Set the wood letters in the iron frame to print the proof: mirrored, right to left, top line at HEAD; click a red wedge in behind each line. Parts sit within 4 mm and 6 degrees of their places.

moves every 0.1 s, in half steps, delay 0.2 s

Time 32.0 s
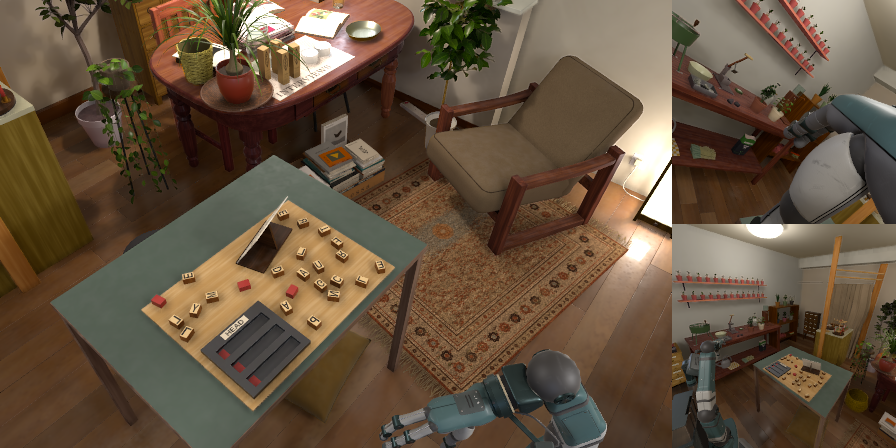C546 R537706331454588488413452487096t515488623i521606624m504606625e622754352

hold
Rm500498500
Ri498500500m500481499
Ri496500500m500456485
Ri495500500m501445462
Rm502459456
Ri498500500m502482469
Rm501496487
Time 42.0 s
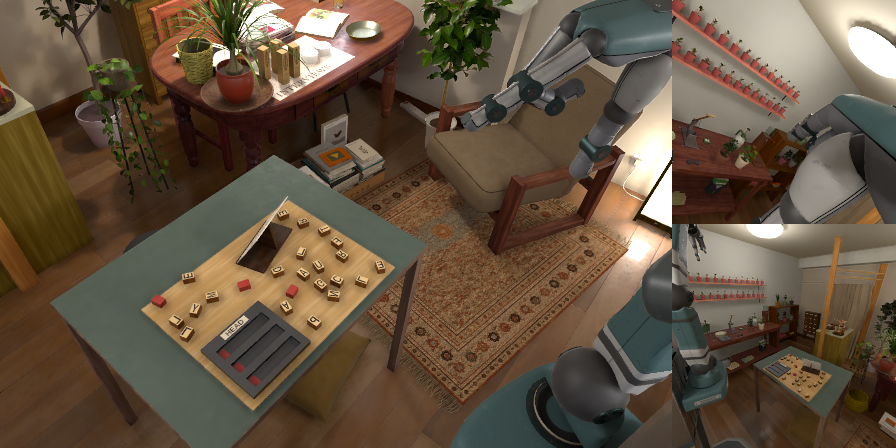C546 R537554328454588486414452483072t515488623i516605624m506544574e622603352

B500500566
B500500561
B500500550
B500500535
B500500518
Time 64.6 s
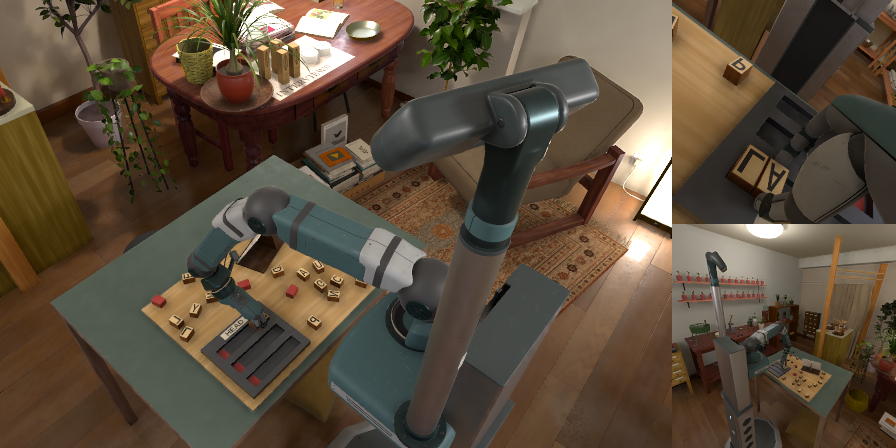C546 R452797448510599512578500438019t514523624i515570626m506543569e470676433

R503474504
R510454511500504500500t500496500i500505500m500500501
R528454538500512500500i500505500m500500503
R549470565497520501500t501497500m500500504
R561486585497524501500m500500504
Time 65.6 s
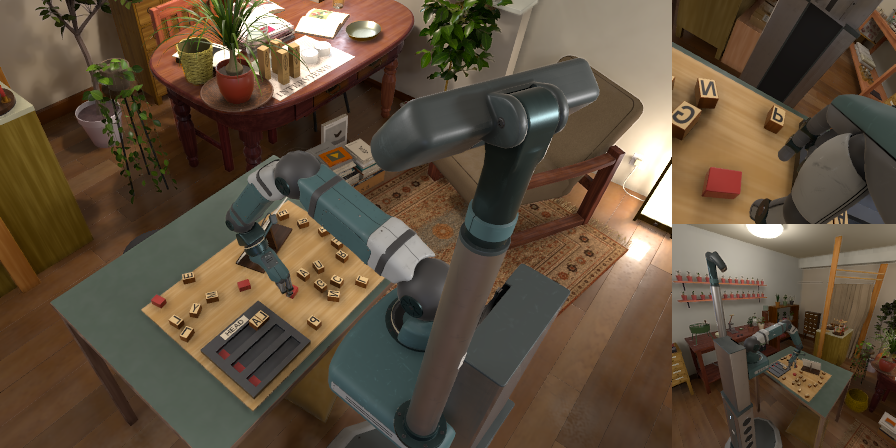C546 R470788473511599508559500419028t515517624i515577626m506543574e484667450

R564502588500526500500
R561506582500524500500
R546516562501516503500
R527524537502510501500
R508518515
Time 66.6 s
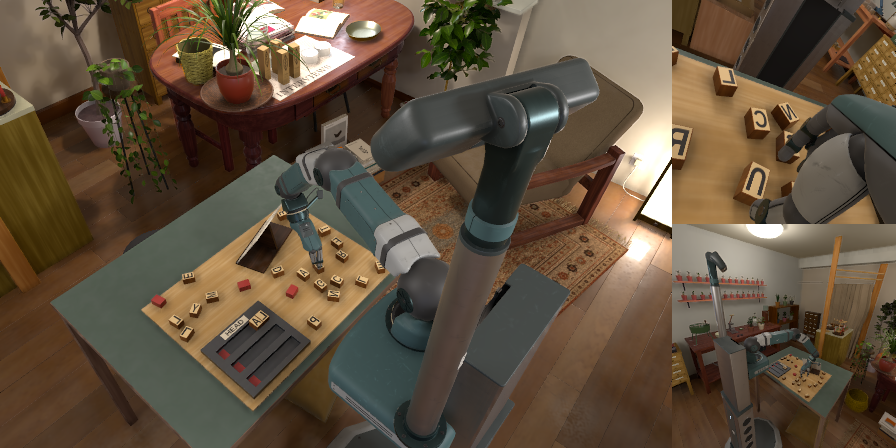C546 R491792501511599504536500407028t515517624i515577626m506543574e504679468

R506526501t500505501i500494500
R508530502
R508526502500502500500t500505500i500494500
R506516501t500505500i500494500
Rt500506500i500494500
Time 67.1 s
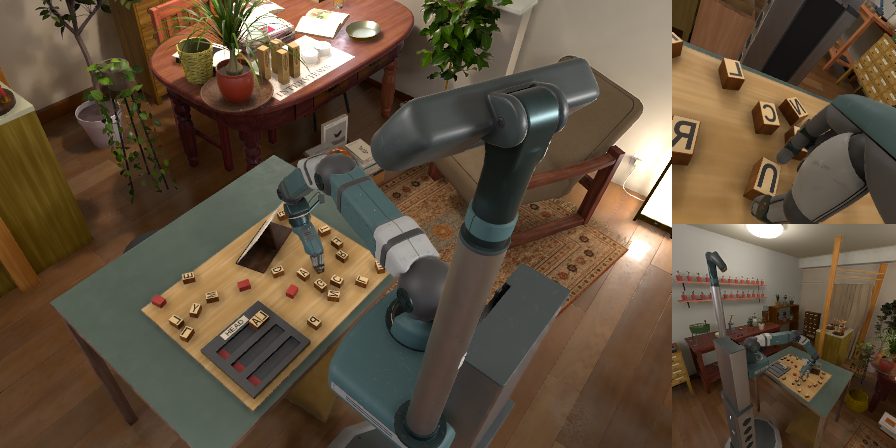C546 R492796501511599504536500407023t515520625i515573626m506543574e504683469

Rt500501500i500498500
Rt500504499i500495499m500500499
Rm500500497
Rt501507499i501493499
R497500501502504496500t500507499m500500497
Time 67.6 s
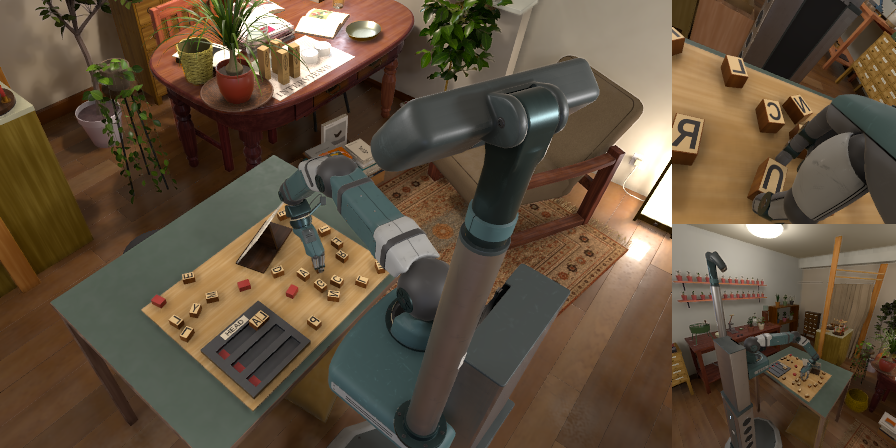C546 R493799501511599504535500406019t515523625i515569626m506543574e504685469

R494502499506524478500
R491504500510544460500t500506499m500500497
R490506502508546455500
R492506503505540458500
R495500502502530468500
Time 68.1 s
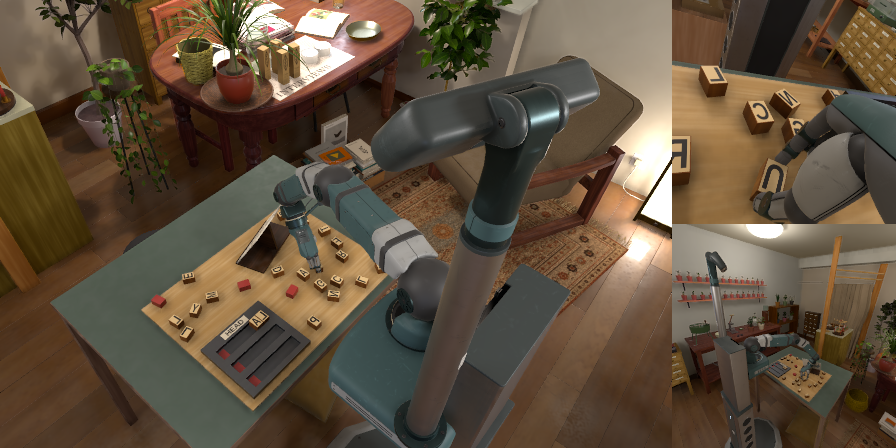C546 R492799501530595504515500401018t515523625i515569626m507543569e503691468

R498480499500506491500
R502460496499486515500
R498450490500476524500
R477456460500470522500
R451468430502464519500
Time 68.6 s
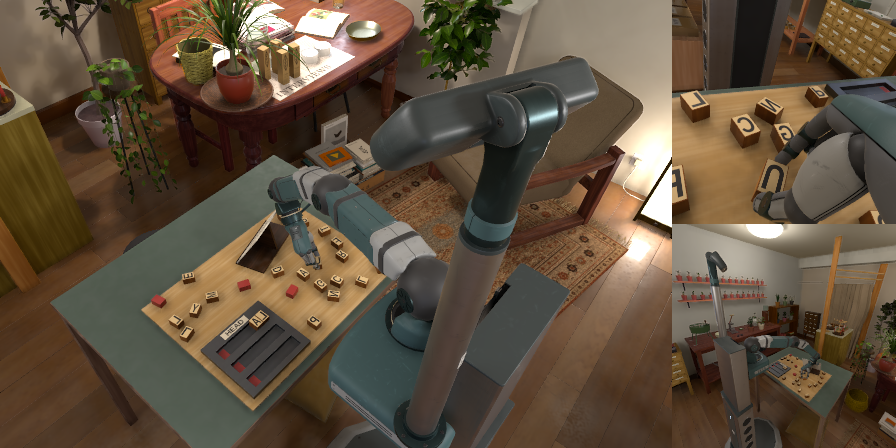C546 R491794501540592502506500400018t515523625i515569626m507543568e502697467

R432482406503464512500
R425494398504466506500
R423498397503468504500
R425500398503466504500
R427500398504466506500
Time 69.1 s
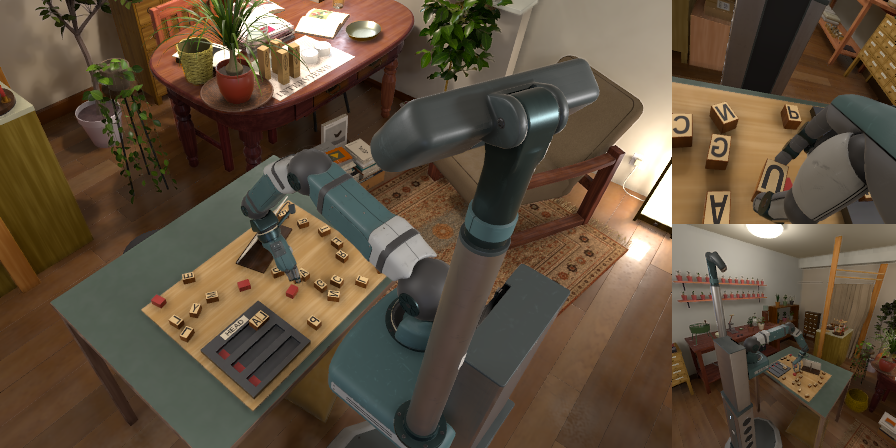C546 R475788479525596515537505407018t515523625i515569626m507543568e490671457

R426500400504466506500
R425500402502466505500
R429504408502468505500
R446512428502476505500
R464516454501484503500
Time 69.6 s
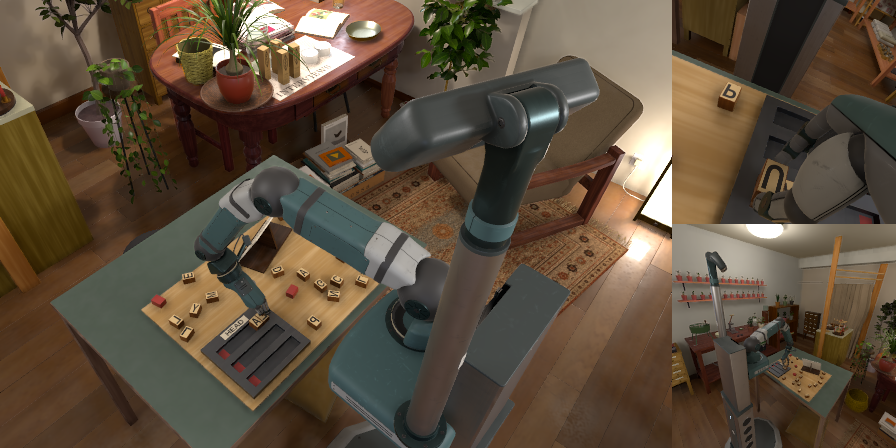C546 R453788452515596525564510424018t515523625i515569626m507543568e474666435

R484512481499492502500
hold
hold
hold
hold
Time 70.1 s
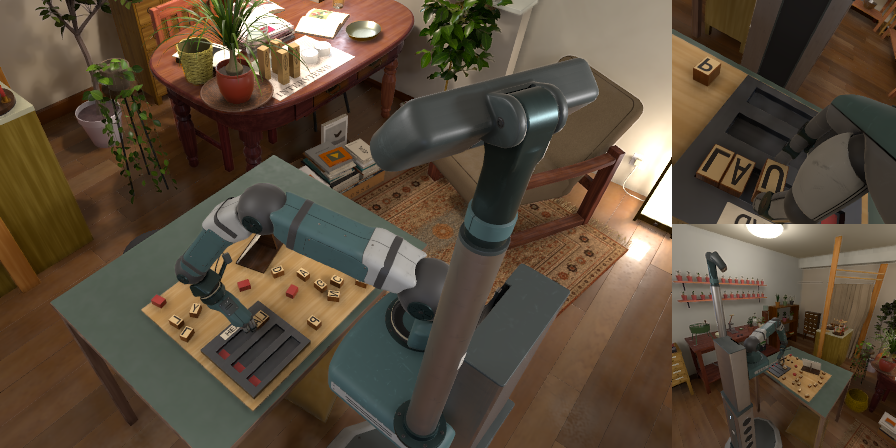C546 R447791443510596527571512431018t515523625i515569626m507543568e469668426

Rt502506499
R500508500502504496500
R503516499502508492500
R502518501
R501516503501502498500
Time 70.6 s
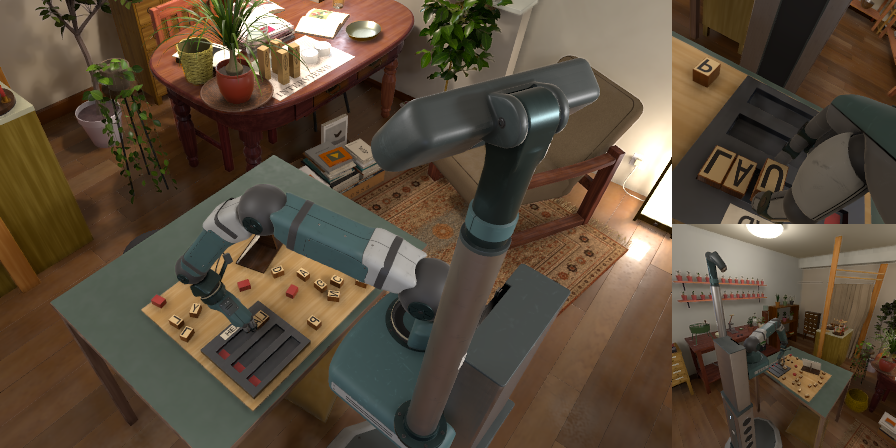C546 R447792443513595527570511429018t516523625i515569626m507543568e469669426

R502512501
R503508499
R504506497
R504504497
R502506501498500495500t499506499
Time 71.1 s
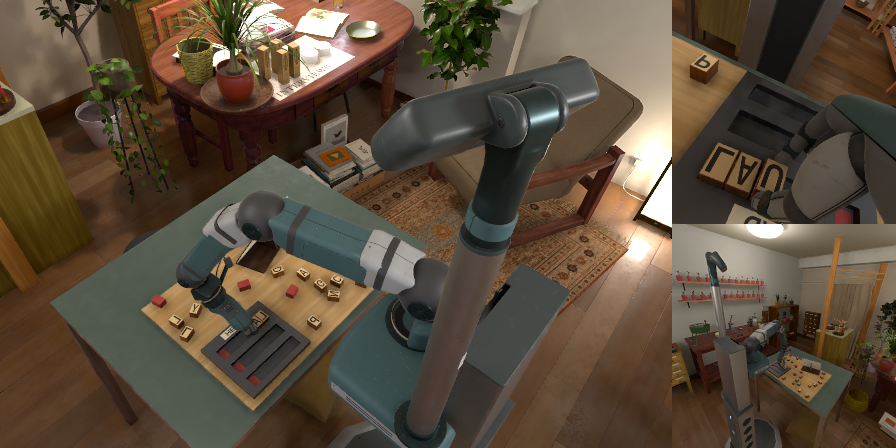C546 R447795443515595527569510428018t516523625i515569626m507543568e468673427

R500508504495500487500
R497510507494502484500
R497508507494502484500
hold
R499500502499500497500
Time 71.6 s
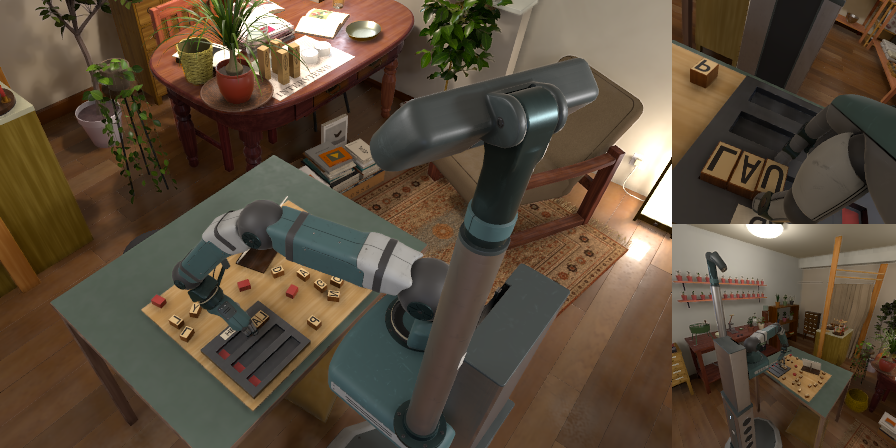C546 R448797444523594524568501427018t515523625i515568626m507543568e467680427

hold
hold
Rt500505499i500496499
Rt500502500i500498500
Rt500499500i500501500
R502496501t500496500i500503500
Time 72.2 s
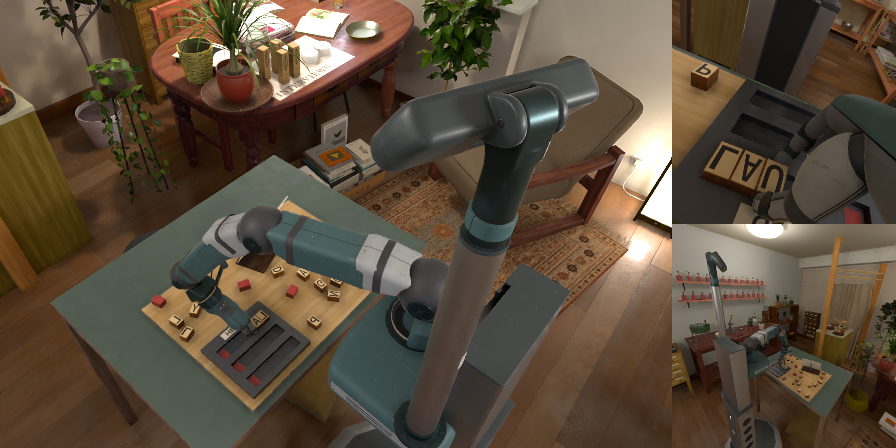C546 R448797444526594523568499427018t515523625i515569626m507543568e467684428

R505474504502502501500t500495500i500505500
R510452511506508505500t500499500i500502500m500500502
R531454533524530514500t500495499i500506499m500500503
R555470553541556522500t500497499m500500504
R568486566548572525500t500498500m500500504
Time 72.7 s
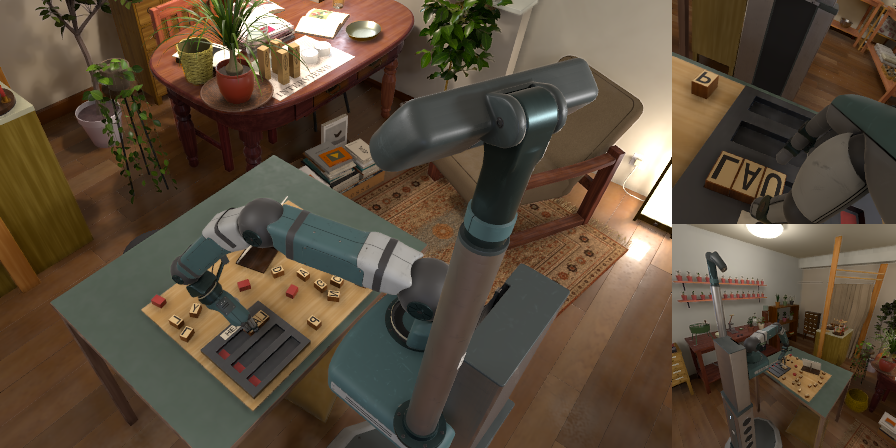C546 R448792445525594524566501425024t515519625i515573626m507543569e468677428

R570496571547580527500i500501500
R569502573544584528500
R568502572543586530500
R565500573541586531500
R563500572536586531500
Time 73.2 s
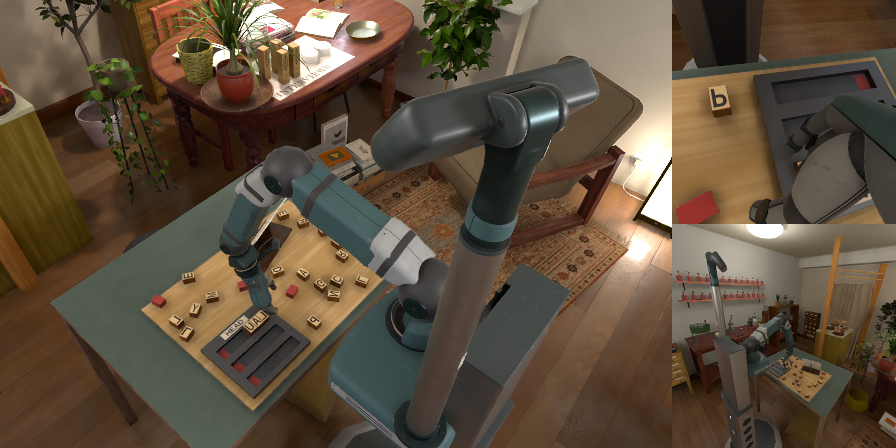C546 R465788463528585545505545411029t515516625i515578625m507543574e482655440

R563500572534586532500
R562500574532586535500
R564500575533586538500
R568500577531586541500
R569498577530586543500
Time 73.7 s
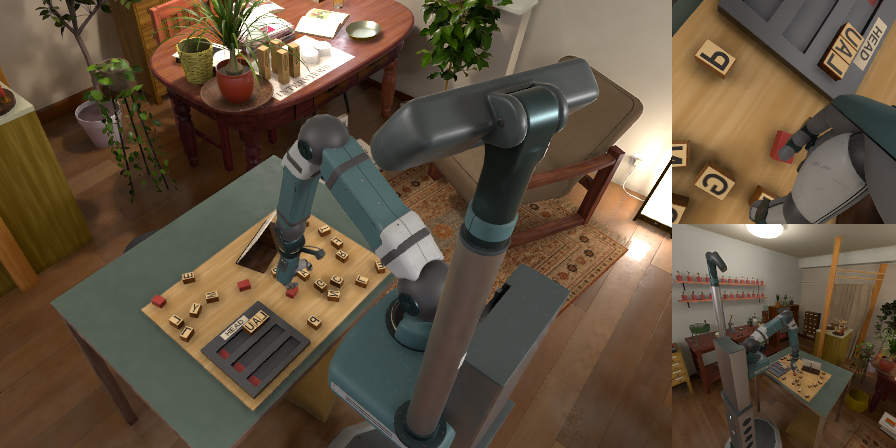C546 R483788482542580544431559458029t515516625i515577625m507543574e498646452

R573498579531584546500
R575502580530580548500
R572506577530574550500
R557516558525556541500
R539524539518534527500
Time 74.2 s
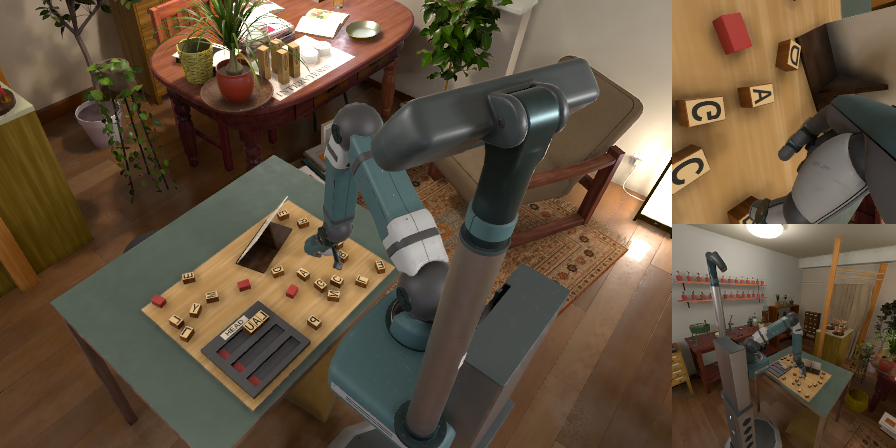C546 R502788502539586534411525538029t515516625i515577625m507543574e514647463

R519520520510516511500
hold
hold
R501500498500500500500
hold
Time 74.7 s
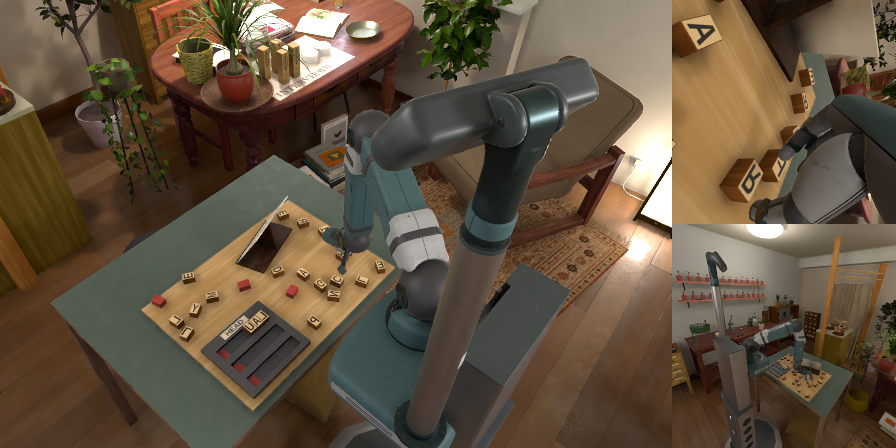C546 R510792511530589535424500565029t515516625i515577625m507543574e521655470

R500504500
R500514500
R502526501t500506500i500495500
R501530503
R500526500t500506500i500495500
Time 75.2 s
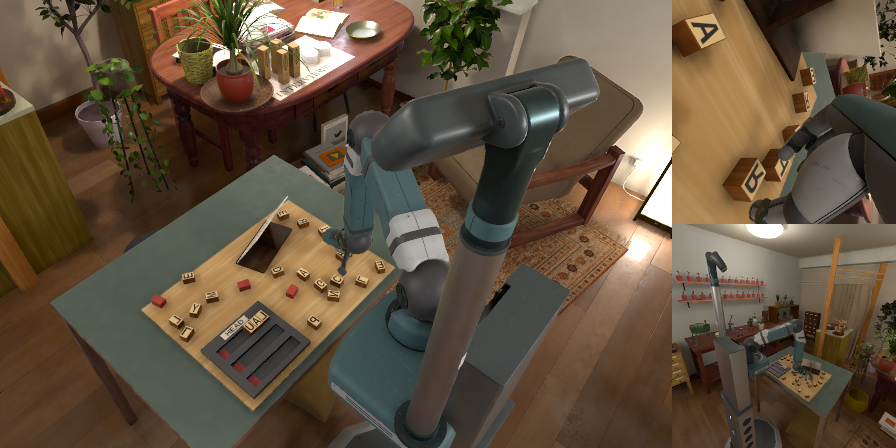C546 R510793511530589535424500565029t515516625i515577625m507543574e521657470

R500516500t500505500i500495500
Rt500505500i500495500
Rt500505500i500495500
Rt500503499i500496499
Rt500504499m500500498
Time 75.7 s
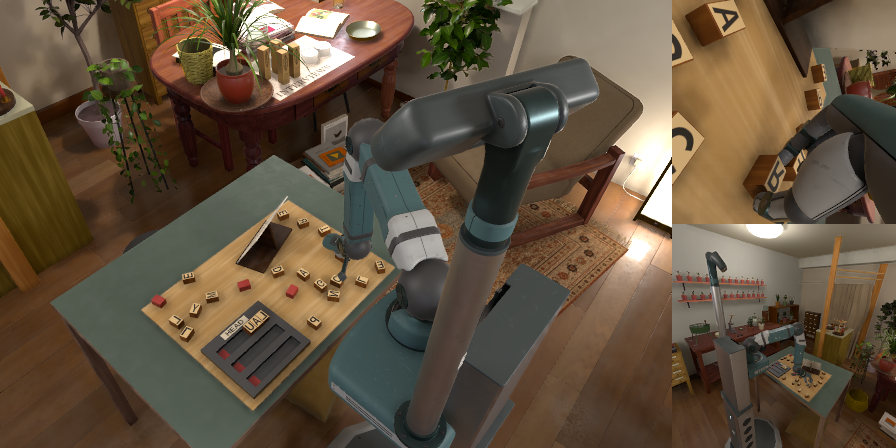C546 R510799511530589535424500565018t515524625i515571626m507543574e521662472

Rm500500497
R500500500498504504500m500500497
R501498503486522515500m500500497
R504498506473544529500
R505498509469560541500
R507500508472568544500
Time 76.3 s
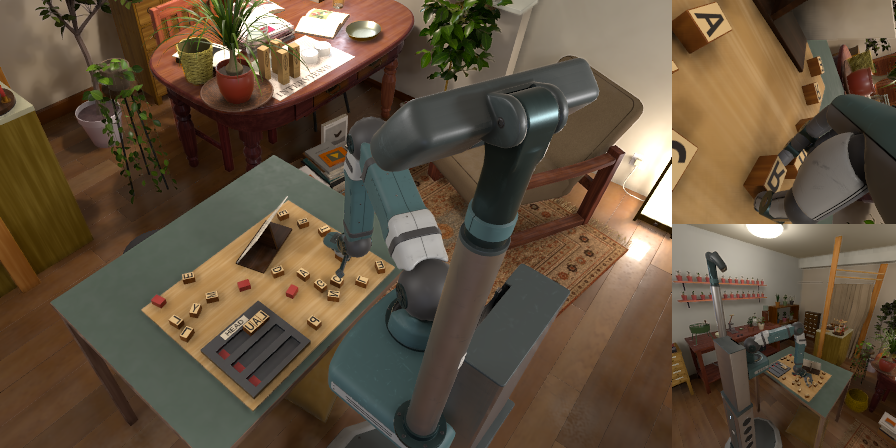C546 R510799511526593525431499573018t515524625i515570625m507543570e521661472

R508500506478570547500
R509500504486572549500
R511502501491572551500
R510504498498568550500
R509504495505562551500
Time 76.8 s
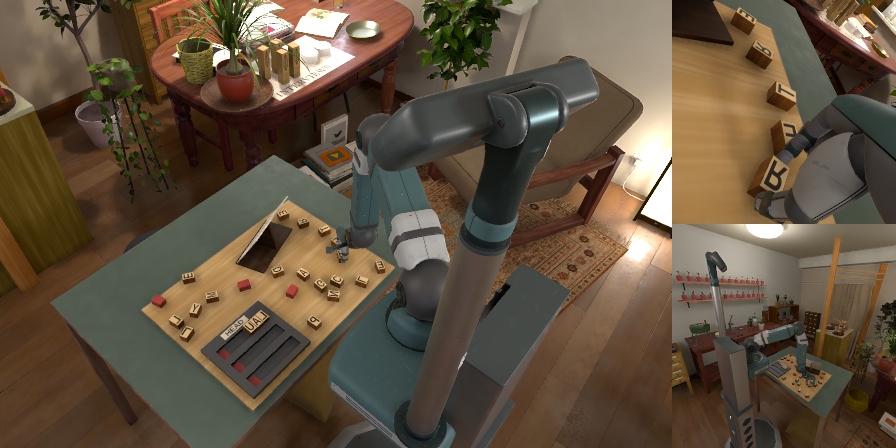C546 R511799512490599499489499599018t515524625i515570625m507543569e526659473

R509500495510550545500
R504474500504516515500
R496446500496478480500
R475442488489446457500
R456456468485428448500
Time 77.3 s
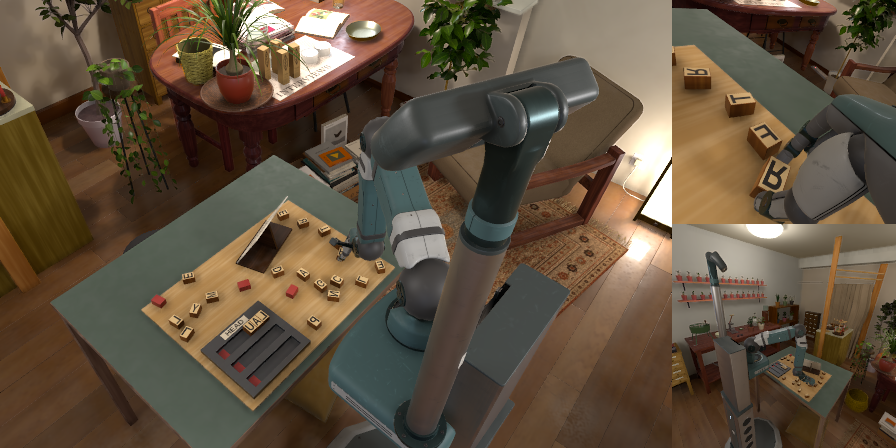C546 R511795512462592510525500597018t515524625i515570625m507543569e528662474

R440476454486416447500
R433492446484410450500
R429500440485408453500
R428500437485406457500
R431502436486404460500
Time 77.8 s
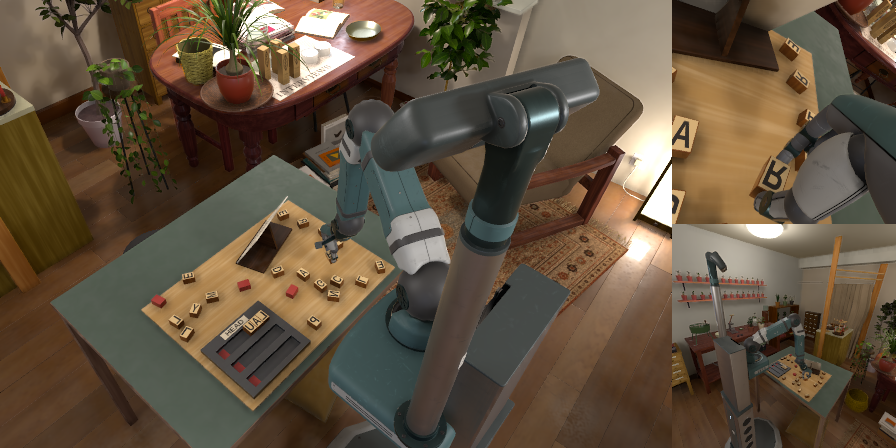C546 R500788501510599488457515589018t515524625i515570625m507543569e520646465

R431502436487404463500
R433502432485404466500
R435502431486402469500
R437502432485402471500
R440504431483402474500
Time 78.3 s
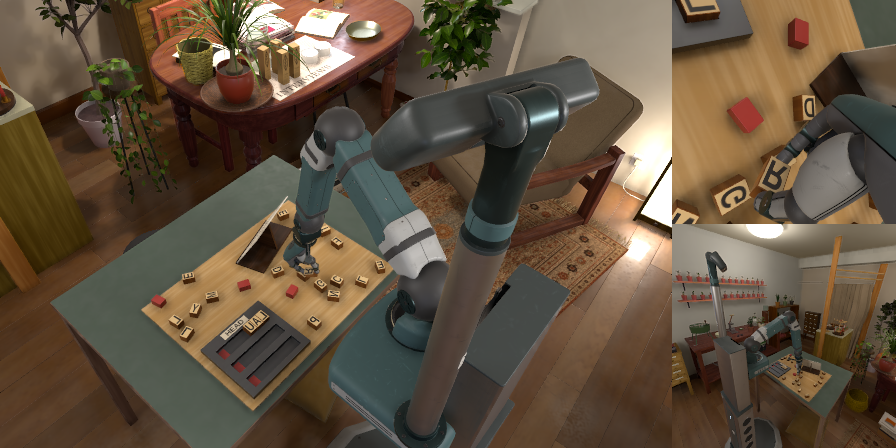C546 R485788484548587504414546524018t515524625i515570625m507543569e504645456

R442504430483400476500
R446502432480400477500
R449500436479400479500
R450500438476402480500
R450498438474402481500
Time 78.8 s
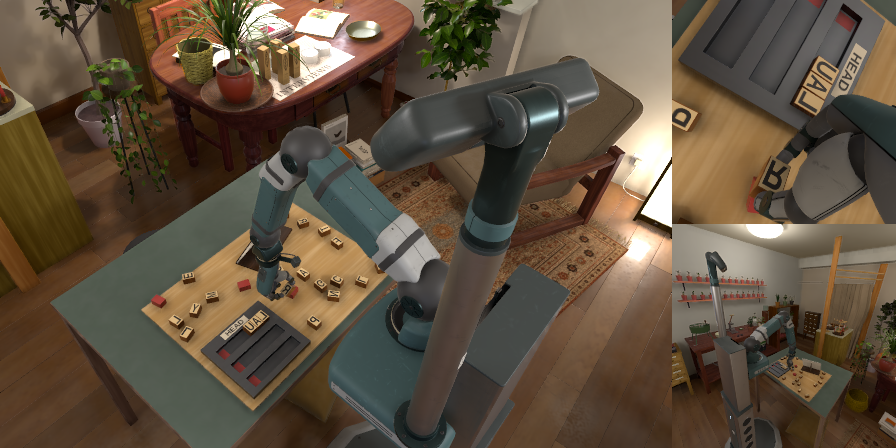C546 R470788468547579539444561443018t515524625i515570625m507543569e488648444

R451498439470402484500
R450498443468404484500
R450500443463406485500
R447500444459406485500
R448500446459412485500
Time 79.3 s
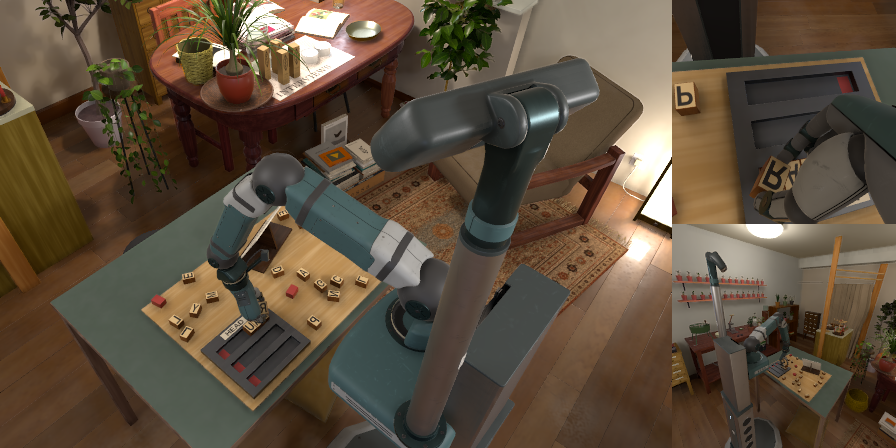C546 R455788451519586547524543413018t515524625i515570625m507543569e476655432

R456510457464432487500
R469518472473454492500
R486514487486476498500
hold
R502500501
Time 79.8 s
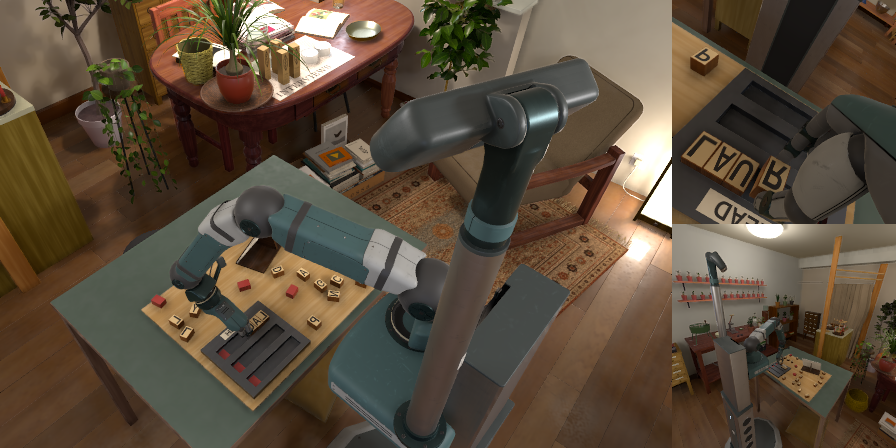C546 R443791439505597525576512437018t515524625i515570625m507543569e468667423

hold
hold
hold
R500508500502504496500
R500518500504508495500
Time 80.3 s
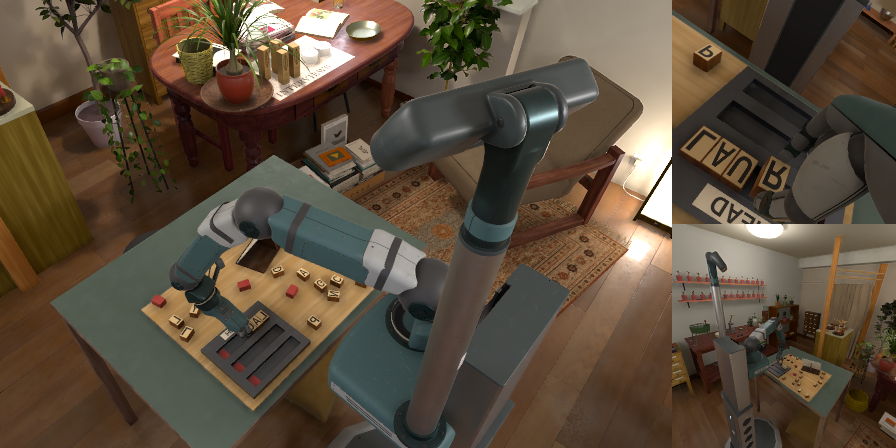C546 R443791439504597525577512438018t515524625i515570625m507543569e468668423

R502522501504506497500
R501518503
R501512503
R502508501
R504504497
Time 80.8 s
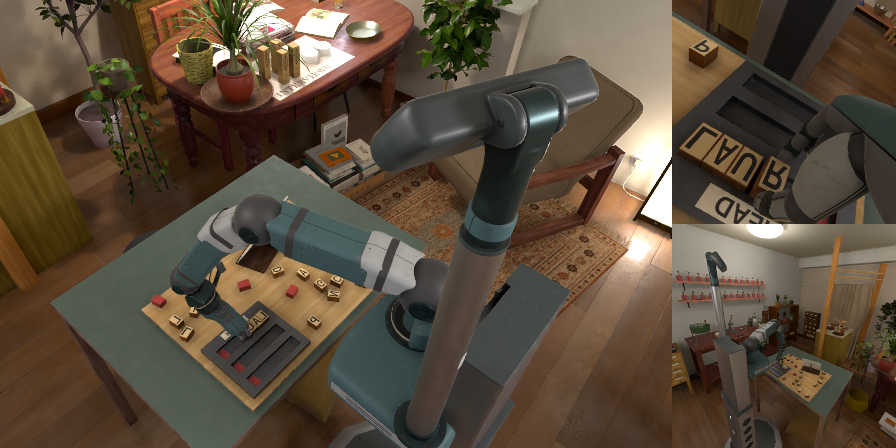C546 R443795439508596526575512435018t515524625i515570625m507543569e467672423

R504504495501500498500
R503506499499500493500
R500508504495500487500
R497508507494502484500
R495506506494502484500
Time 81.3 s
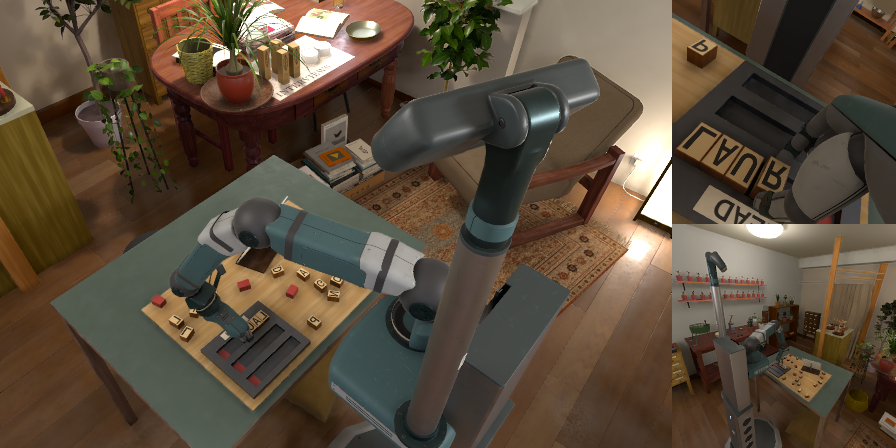C546 R444797439511596525575509435018t515524625i515570625m507543569e467674423

R496504503
hold
R500500500
hold
Rt501503499m500500499
Rt500501500i500499500
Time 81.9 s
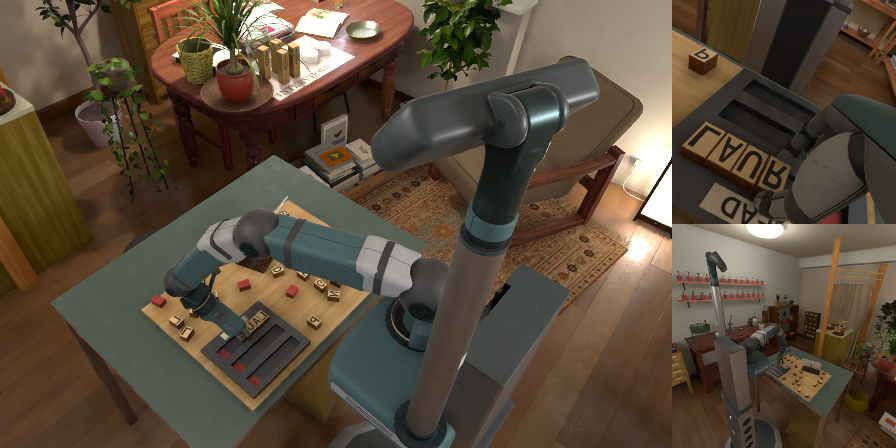C546 R444798440519596522575500434018t515524625i515570625m507543569e466683424

Rt500499500i500501500m500500501
Rt500497500i500503500m500500501
R500494500t500496500i500504500
R504472502
R511452505505508503500t500494500i500504500m500500502
R538454523521530508500t500496500m500500503
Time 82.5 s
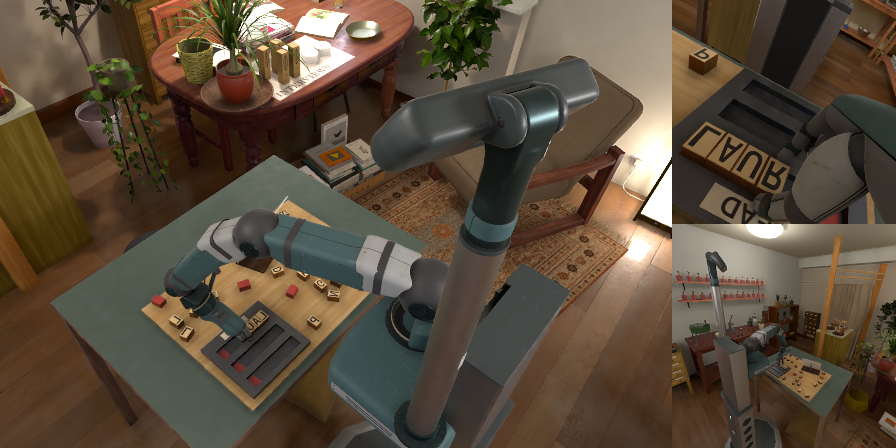C546 R444797440519596522575500434022t515522625i515573625m507543569e466683424

R568468539536554513500m500500504
R586486552543572516500
R590496556546582520500
R590500556544586519500
R587500555540588519500
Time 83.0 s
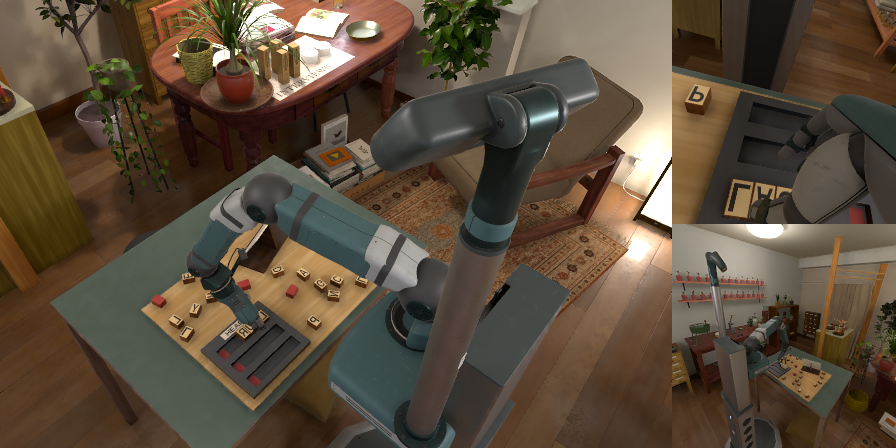C546 R456788448521590537547524415028t515517625i515577625m507543573e473662430

R584502556536590517500
R582502555533592518500
R580500556531592519500
R578500555530592521500
R578500555527592522500
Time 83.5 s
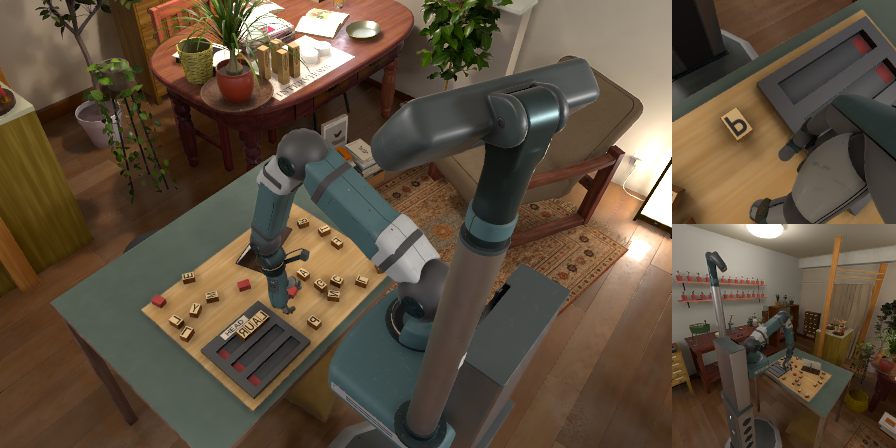C546 R480788463542580542467557424028t515517625i515577625m507543574e489648444

R580498556525592521500
R581498558525592523500
R582498559526592525500
R587498559525592527500
R589498560525592527500
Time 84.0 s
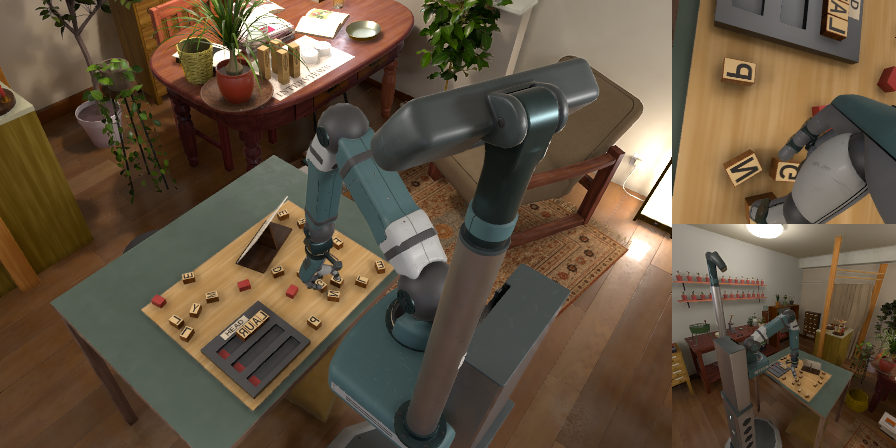C546 R502788477554582519417556493028t515517625i515577625m507543574e508642457

R591498559526590530500
R594498558527588533500
R595500556530588534500
R594504554530582534500
R574516540523562526500
